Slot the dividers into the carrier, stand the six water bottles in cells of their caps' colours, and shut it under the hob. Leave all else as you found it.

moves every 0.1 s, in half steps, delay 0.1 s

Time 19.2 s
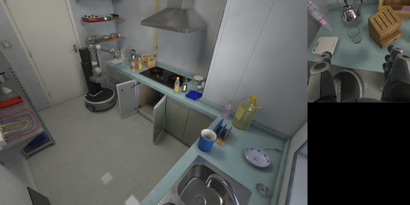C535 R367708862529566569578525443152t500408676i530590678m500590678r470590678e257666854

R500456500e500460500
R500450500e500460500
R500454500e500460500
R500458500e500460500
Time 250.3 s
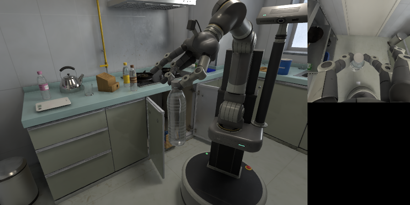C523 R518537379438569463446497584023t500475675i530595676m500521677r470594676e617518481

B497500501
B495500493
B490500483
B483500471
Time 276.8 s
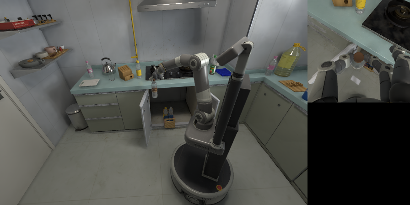C536 R491672589465572560584496554023t500475675i530595676m500521678r470599675e568586472

R499536498e502538499
R501534497e502538499
R502534499e501538497
R500528500e501538497
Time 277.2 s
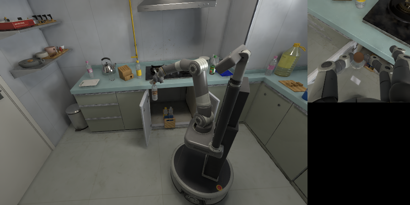C536 R491682589465572560584496554023t500475675i530595676m500521678r470599675e568597472

R500518500e504534495
R502506499
hold
hold
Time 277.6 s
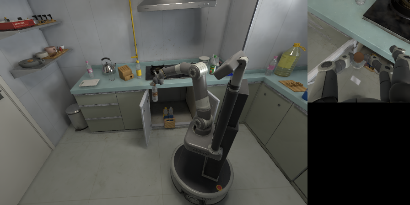C536 R491685589465572560584496554023t500475675i530595676m500521678r470599675e569601472

hold
hold
R503504496499500498500
R505510493
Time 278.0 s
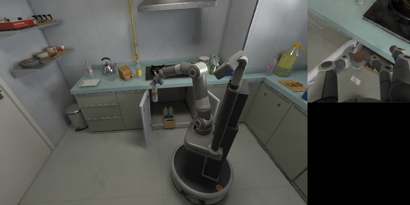C536 R491685589465572560584496554023t500475675i530595676m500521678r470599675e569601472

R509518491496500497500
R512526489494498497500
R517542486493498495500
R523556483493500495500
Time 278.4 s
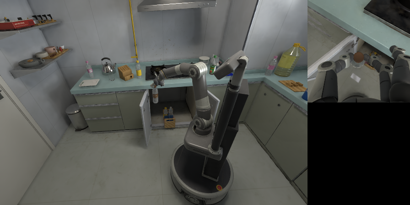C536 R493691587466575557584496555023t500475675i530595676m500521678r470599675e569601473

R528570484492500493500
R533580489490500494500
R537590496493500495500
R539596501494502497500
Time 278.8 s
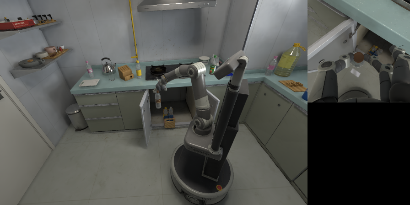C536 R501711584470580551583496555023t500475675i530595676m500521678r470599675e567603478

R541600512496504497500
R541600525500504500500
R543598536504506503500
R542594547507508505500
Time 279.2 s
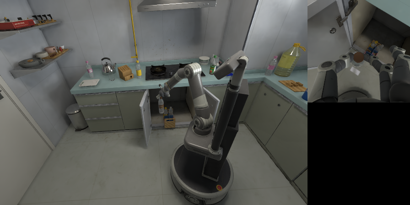C536 R510734590472581552585496552023t500475675i530595676m500521678r470599675e563609491

R542590559512508505500
R541586569513510507500
R537580575514512508500e474568576
R535576583516514507500e469574572
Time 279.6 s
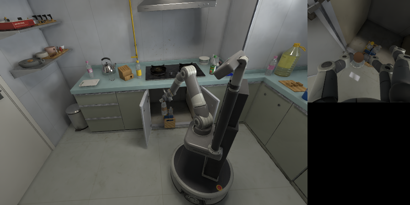C536 R518752603472576559589496546023t500475675i530595676m500521678r470599675e561619505

R528570583515514506500
R529564585513514507500
R523554583512514505500
R520548578511514503500
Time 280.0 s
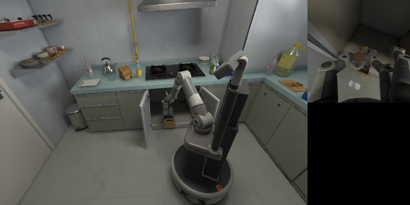C536 R525770624476568569594497535023t500475675i530595676m500521678r470599675e556640524

R512540567508510502500
R511532556505508502500
R506520544505508502500
R504512532
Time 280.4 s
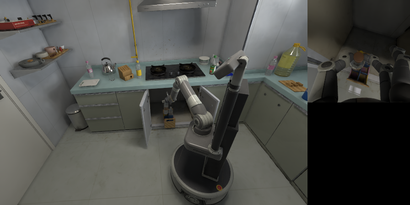C536 R527779637480565573596497529023t500475675i530595676m500521678r470599675e553653530

R500506521
R501504513502502499500
R499500507
hold
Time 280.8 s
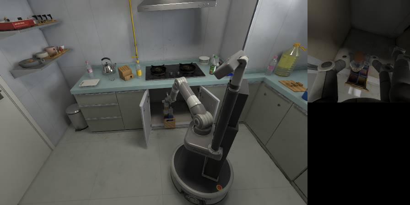C536 R527781640481564574596496527023t500475675i530595676m500521678r470599675e552656532

R499494498501500502500
R499496498
hold
hold
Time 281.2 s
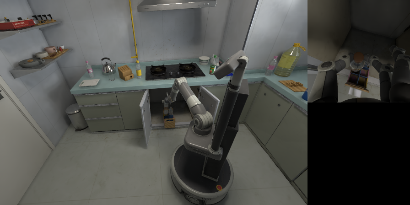C536 R527780640481564574596497527023t500475675i530595676m500521678r470599675e553656532

hold
R502496499
hold
hold
